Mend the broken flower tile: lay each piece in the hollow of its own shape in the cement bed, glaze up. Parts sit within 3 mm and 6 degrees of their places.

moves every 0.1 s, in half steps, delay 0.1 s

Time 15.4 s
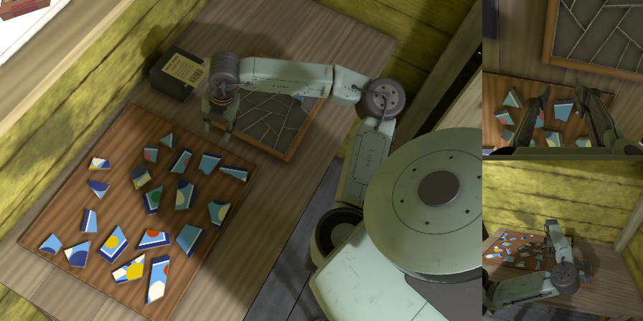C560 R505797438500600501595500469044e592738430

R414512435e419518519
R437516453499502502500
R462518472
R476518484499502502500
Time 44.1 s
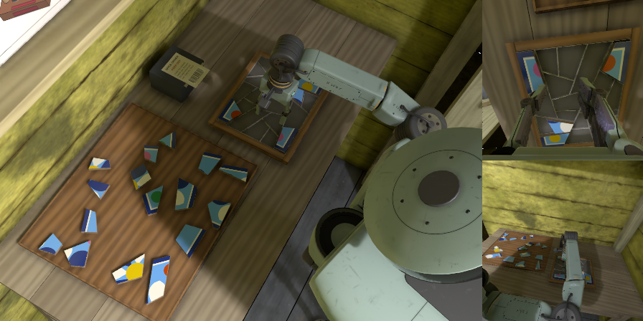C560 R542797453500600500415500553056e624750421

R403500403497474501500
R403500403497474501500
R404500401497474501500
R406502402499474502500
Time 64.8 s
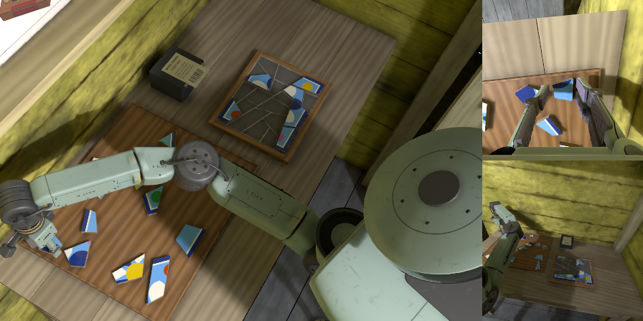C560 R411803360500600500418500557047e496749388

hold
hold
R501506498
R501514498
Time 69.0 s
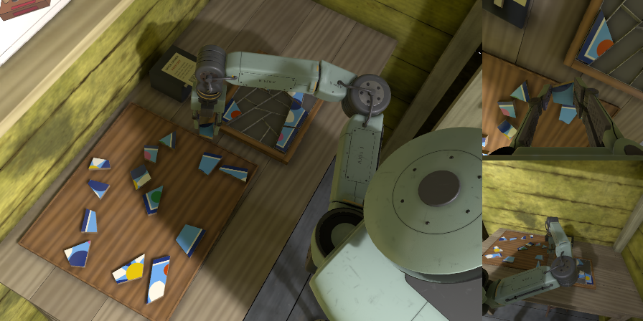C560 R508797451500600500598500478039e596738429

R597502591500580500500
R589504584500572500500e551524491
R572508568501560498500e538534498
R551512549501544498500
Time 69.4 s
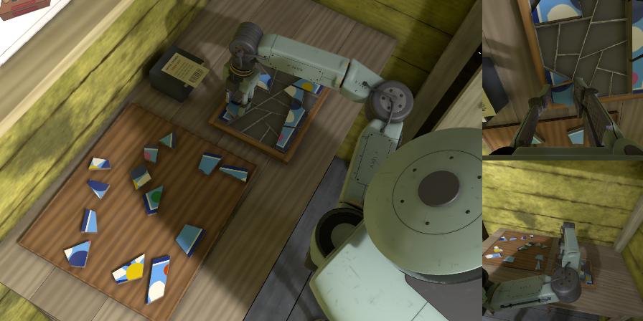C560 R527798469499600499573500431039e607741427

R531512530501526498500
R519512516501516498500
R510512508
R503510503500502500500
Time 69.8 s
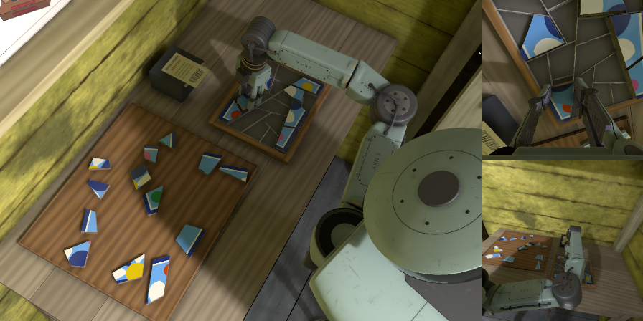C560 R532800473500600500562500422039e609742427

R499508502
R498506499
hold
R500500500
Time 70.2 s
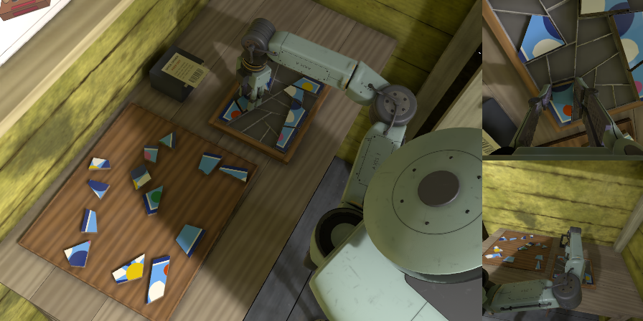C560 R532802473500600500562500422039e609743427

hold
hold
R500506500
R500512500
R500514500
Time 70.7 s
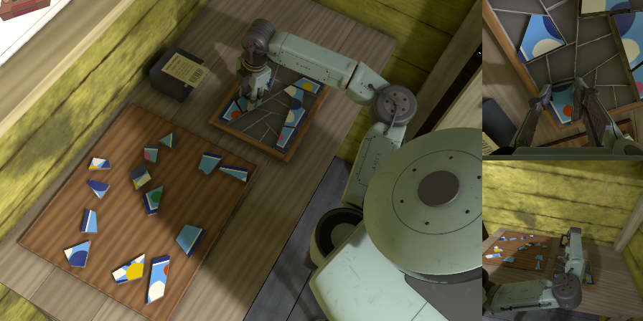C560 R532803474500600500562500422039e609743427

R500510500
R500508500
hold
hold
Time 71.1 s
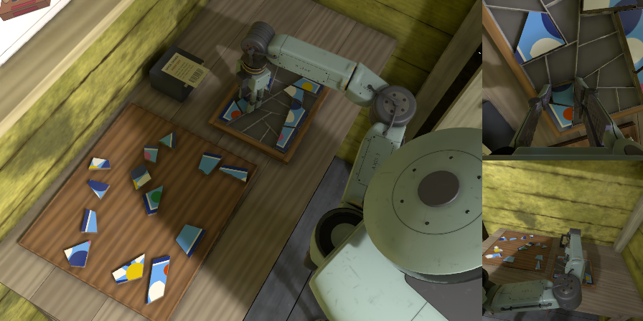C560 R532805474500600500562500422039e609744427

hold
R501502498500500500510
R500502500500500500504
R500500500
hold
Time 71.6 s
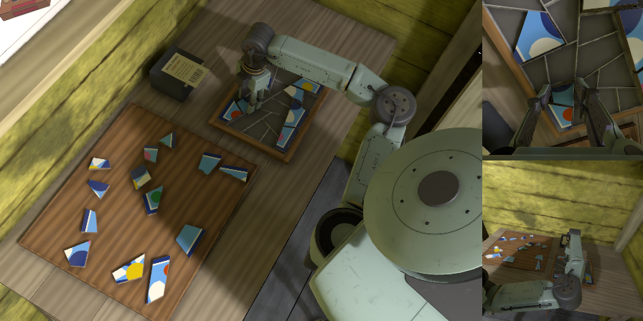C560 R532805474500600500562500422043e609744427

hold
hold
R500492500
R498484499
R493474495
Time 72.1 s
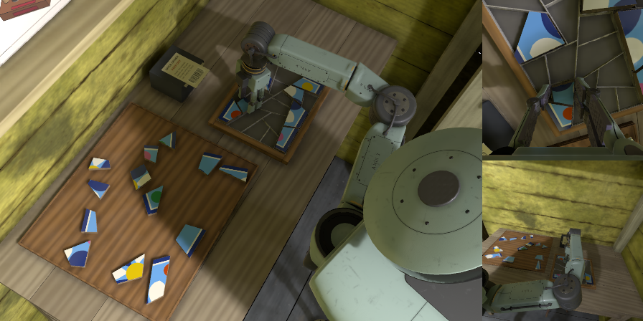C560 R532803473500600500562500422043e609743427

R483466489500498500515
R458464470500494500500
R430466450500490500500
R408476435500488500500
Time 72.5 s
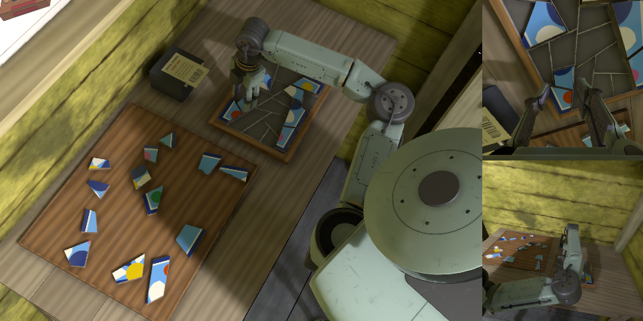C560 R523796467500600500565500424055e604739427

R394484425500486500500
R393494424500486500500
R390498421500486500500e418498516
R390500421499486502500
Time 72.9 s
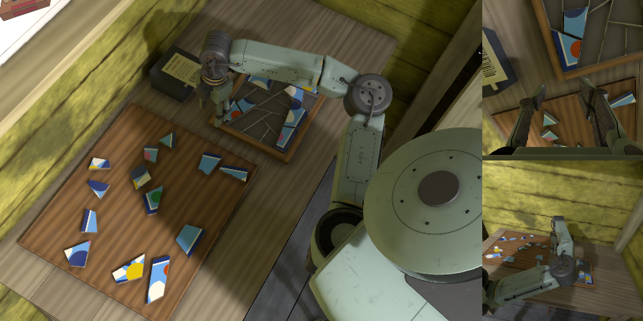C560 R500794451501600500573500431058e588737431

R391500423499486502500
R391500423500486500500
R391500423500486500500
R388500420499486502500
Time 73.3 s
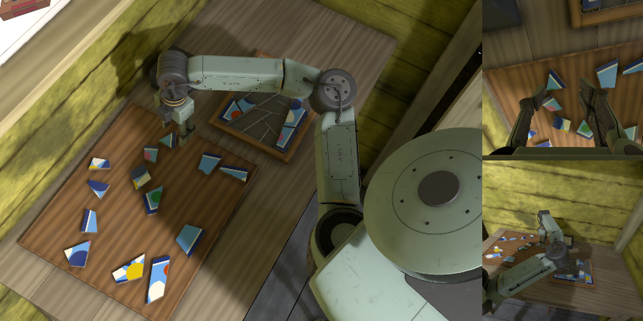C560 R476794434501600500579499439058e566736431

R390500421499486502500
R393502424501486503500
R390504421501484503500
R396510428500486500500
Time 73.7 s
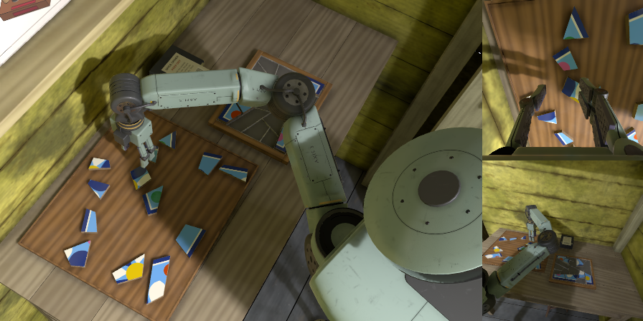C560 R453794417500600500586500448058e543737425

R399516429499488502500
R423524445501490503500
R446526463501492503500
R471528482
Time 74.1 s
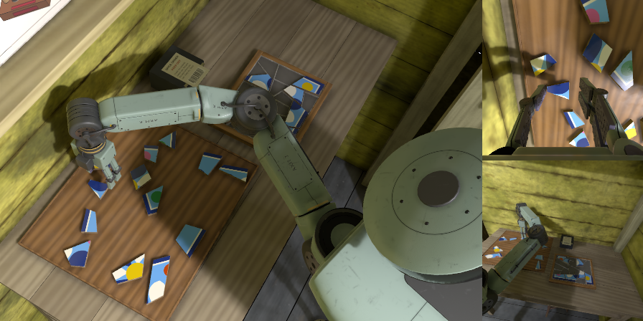C560 R436799404500600500589500455058e525741417

R488524493
R496518499
R500512500
R500508500
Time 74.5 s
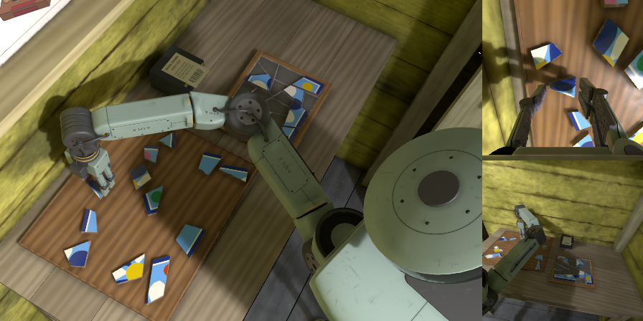C560 R434803403500600500590500455058e523743417

R499506502
hold
hold
hold
R502508501
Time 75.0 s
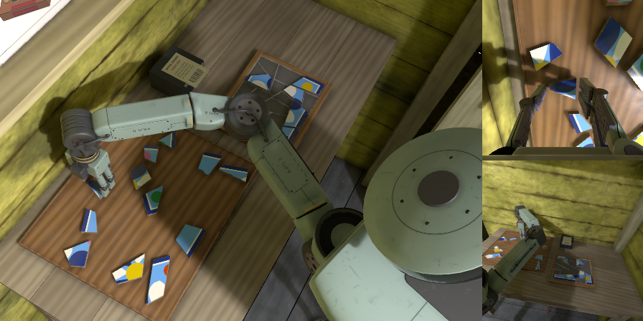C560 R434803404500600500589500455058e523743417

R502514501500498500500
R500516500
R500510500
R501508498
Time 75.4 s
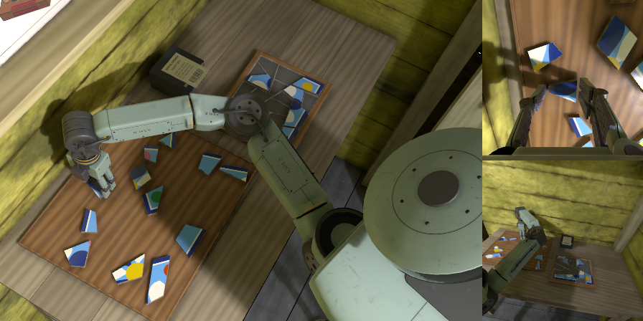C560 R434806404500600500590500456058e524745418

R500506500e499512504
Re497512503
hold
hold
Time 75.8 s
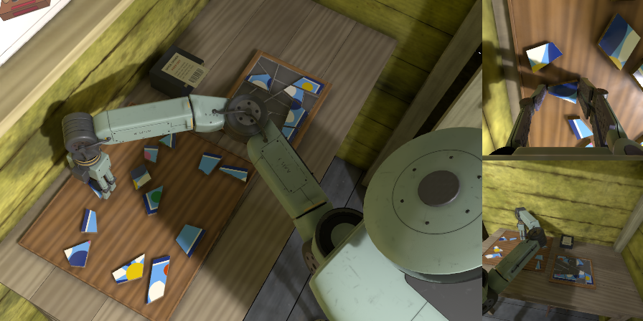C560 R434807404500600500590500456058e523746418

R500500500500500500487
R500500500
hold
hold
hold
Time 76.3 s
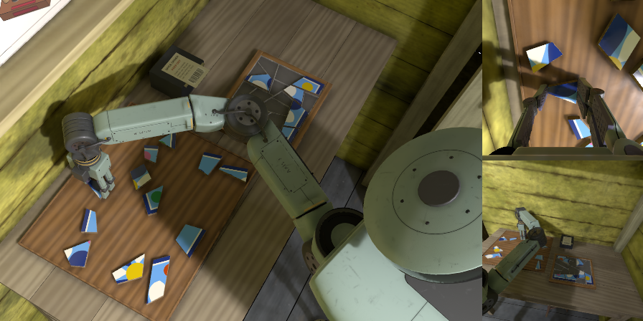C560 R434807404500600500590500456050e523746418

hold
hold
hold
R500492500
R502484501
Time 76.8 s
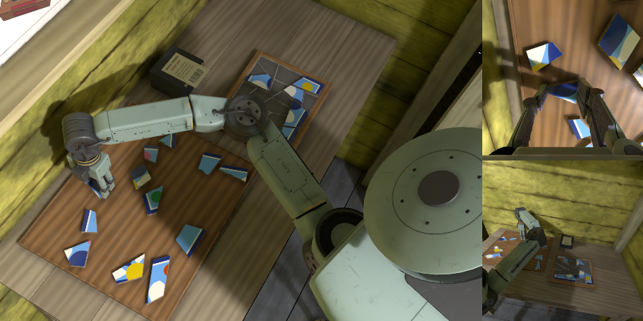C560 R434807404500600500590500456050e523746418

R507474505500498500500
R517468511500494500500
R540466529500486500500
R567470549500476500500
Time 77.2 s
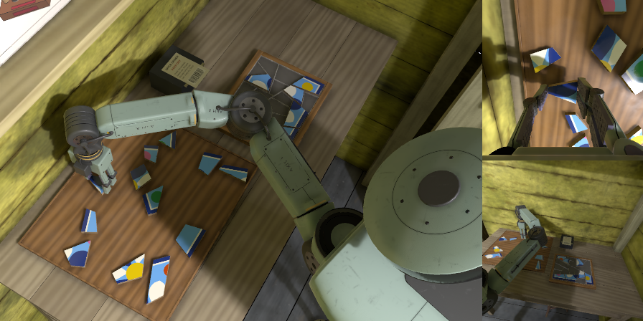C560 R438800407500600500592501461050e528743420

R587478563498468499500
R603486572499462497500
R606492575499462497500
R609496578501460498500
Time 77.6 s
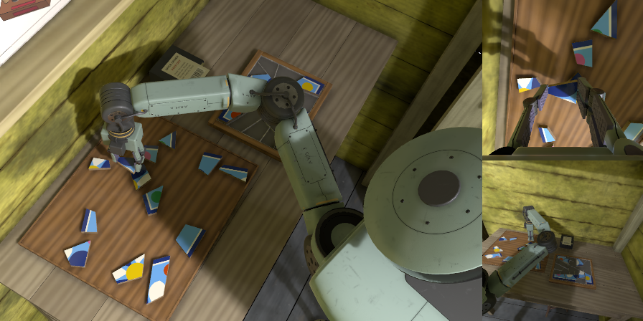C560 R459797421500600500599500486050e549741429

R607500578498460499500
R607502576498460499500
R607500576501460498500
R606500575501462498500
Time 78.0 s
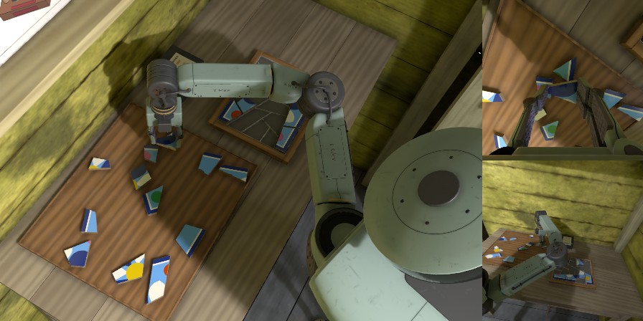C560 R482797438499600500599501516050e572743434

R606500575501462498500
R605500577501460498500
R609500578500460500500e587522492
R609500578500460500500e580524489
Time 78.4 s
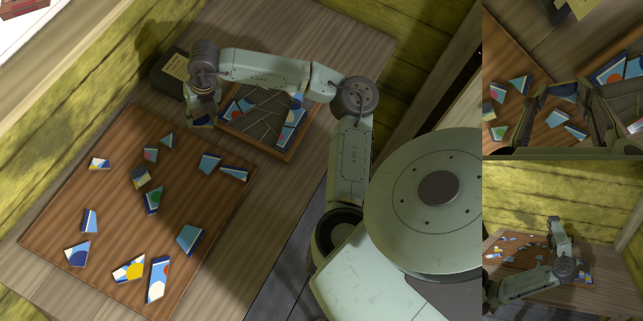C560 R505797455499600500590501544050e592746433

R606500575501460498500e570522487
R607500576501460498500e564518485
R607500576501460498500e559514483
R603500576500460500500
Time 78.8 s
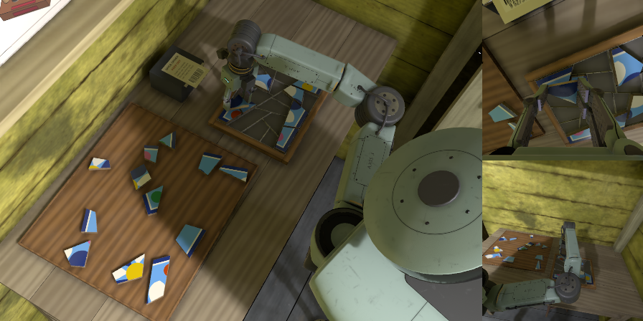C560 R528797471500600500573500568050e607751430

R600502573500462500500
R596506567501464498500
R575510554501472498500
R550510537503480499500
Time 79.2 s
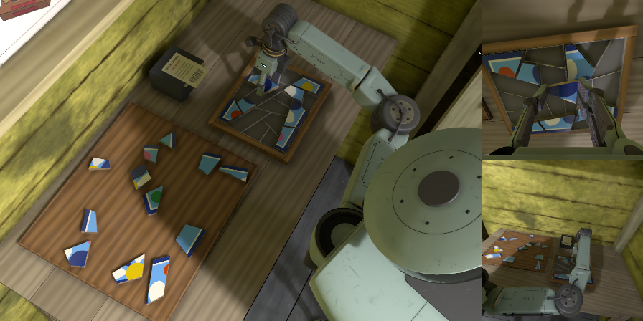C560 R548798485500600499554501584050e614753427

R531512524503488499500
R520514515500492500500
R508512507500496500500
R501510503
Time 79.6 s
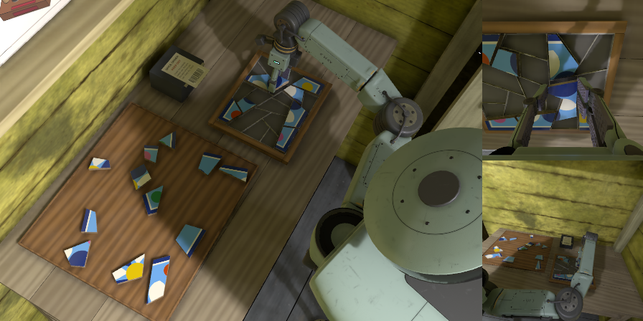C560 R553800489500600500548500588050e616755427

R500506500
R501506498
hold
hold
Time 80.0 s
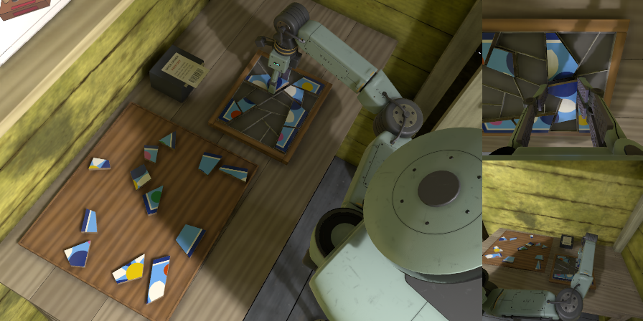C560 R553802489500600500548500588050e616755426

hold
R500506500
R500512500
R500514500
R500510500
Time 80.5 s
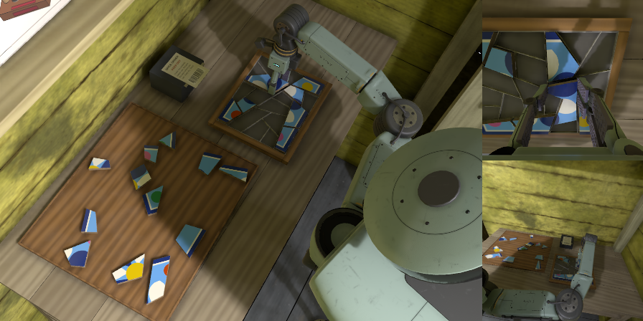C560 R553803489500600500548500588050e617756427

R500508500
hold
R500502500
hold
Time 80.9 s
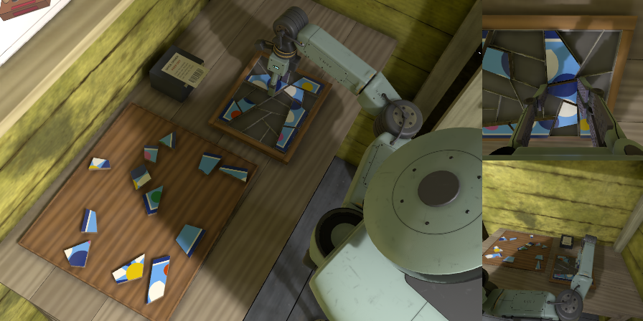C560 R553805489500600500548500588050e617757427

hold
R500500500500500500510
R500500500500500500504
hold
hold
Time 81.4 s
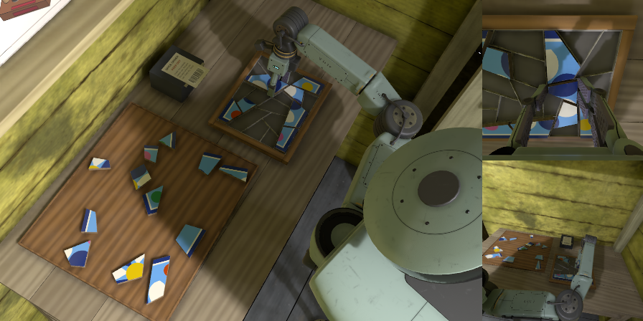C560 R553805489500600500548500588056e617757427

hold
hold
R500492500
R498484499
R490476492500502500500
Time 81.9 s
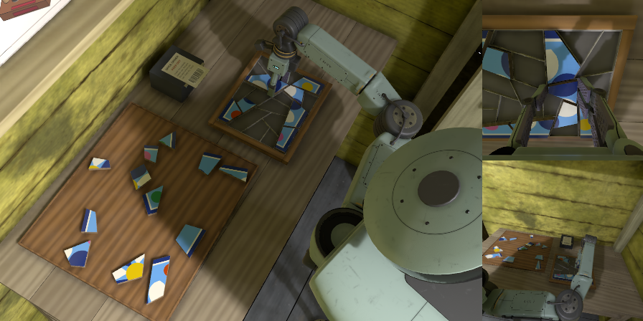C560 R553804489500600500548500588054e616756427

R478474480500504500491
R456474459500508500500
R434478439500514500500
R416484421500518500500
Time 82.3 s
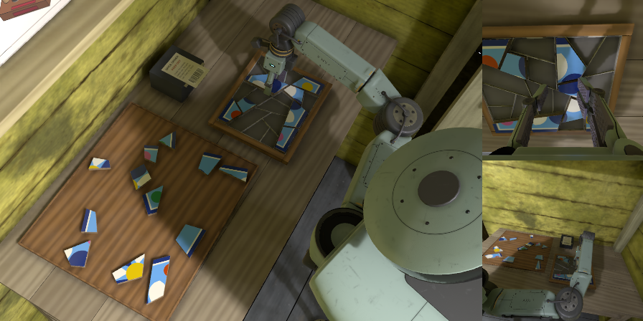C560 R546799482500600500552500585046e615753427

R408490413500520500500
R404496407498520499500
R403498409498520499500
R401500408499520502500
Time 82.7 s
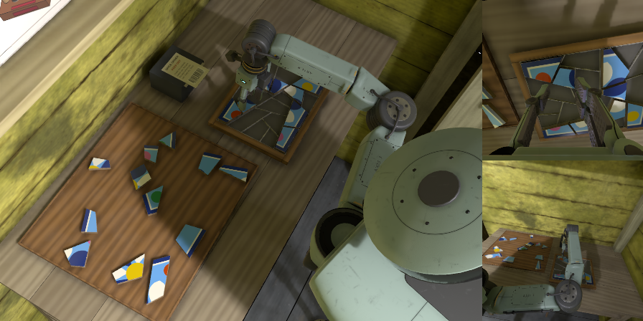C560 R526797464501600500564499577045e607749429

R402500406499520502500e439490518
R404500407497520501500e430492519
R399500408497520501500
R402500411499520502500
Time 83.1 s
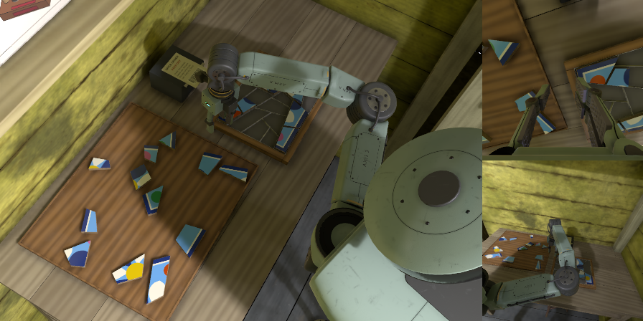C560 R505797444501600500575500566045e592746433

R400500406499520502500
R403500409500520500500
R405500410500520500500
R403500409499522502500
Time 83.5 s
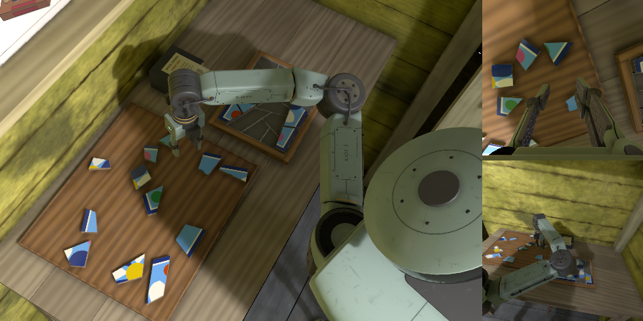C560 R484797424501600500584499555045e570741433

R402500406499522502500
R403500409499520502500
R403500409499520502500e390498468
R401500408499520502500e388504461
